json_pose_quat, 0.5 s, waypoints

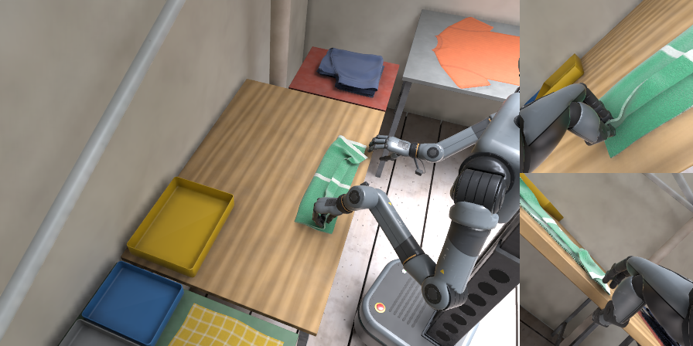R 460 -179 9, 65 6 -76, 71 30 63, 54, tips 17 11 124, 27 81 125, 6 82 124, -16 83 121. L 439 255 36, 0 1 -100, -96 -29 -1, 0, tips 17 -31 124, 24 -48 124, 6 -49 125, -13 -48 121. Base. Camera 77 1040 1234, 42 -51 -75, -77 -64 0
{"right": {"position": [0.460, -0.179, 0.009], "rotation": [0.263, 0.545, 0.764, 0.226], "gripper": 0.054, "thumb": [0.017, 0.011, 0.124], "index": [0.027, 0.081, 0.125], "middle": [0.006, 0.082, 0.124], "ring": [-0.016, 0.083, 0.121]}, "left": {"position": [0.439, 0.255, 0.036], "rotation": [0.005, -0.802, 0.598, 0.002], "gripper": 0.000, "thumb": [0.017, -0.031, 0.124], "index": [0.024, -0.048, 0.124], "middle": [0.006, -0.049, 0.125], "ring": [-0.013, -0.048, 0.121]}, "base": [0.000, 0.000, 0.000]}

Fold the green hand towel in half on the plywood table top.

{"right": {"position": [0.461, -0.153, 0.010], "rotation": [0.267, 0.546, 0.762, 0.223], "index": [0.027, 0.081, 0.124], "middle": [0.006, 0.081, 0.124], "ring": [-0.016, 0.082, 0.121]}, "left": {"thumb": [0.020, -0.061, 0.112], "index": [0.023, -0.033, 0.117], "middle": [0.006, -0.040, 0.120]}}
